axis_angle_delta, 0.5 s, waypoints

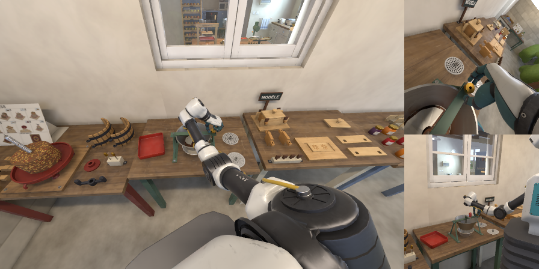R 533 -378 188, 1 0 -100, -24 -97 0, 36, tips 15 21 124, 24 73 125, 6 72 125, -10 40 66, -22 39 59. Base. Head -29 47. Camera 62 -40 760, 60 -33 -73, -48 -87 0

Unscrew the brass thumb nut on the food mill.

position: 0.0 0.0 0.0; rotation: 0.36 0.42 0.83 0.3; gripper: 2.6; thumb: 0.0 0.4 0.0; index: 0.0 -0.6 0.0; middle: 0.0 -0.7 0.0; ring: 0.0 0.0 0.0; little: 0.0 0.0 0.0
base: 0.0 0.0 0.0
